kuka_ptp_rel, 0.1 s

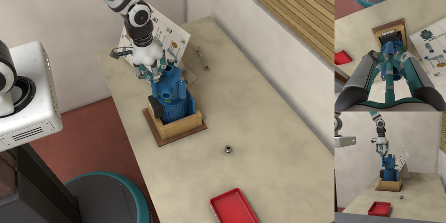R joints -8 18 131 -2 26 -11, 466 53 280, 8 0 -100, 93 35 7, 2, tips 0 -12 144, 11 -2 144, 6 10 145, -4 2 142, -13 -5 147. Torso joints 808. Base. Camera 305 -639 973, 17 60 -78, 93 -36 -8

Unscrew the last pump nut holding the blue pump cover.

PTP_REL {A1 -0.02, A2 -0.08, A3 0.11, A4 0.05, A5 -0.21, A6 -11.21}
GRIP(0.0)
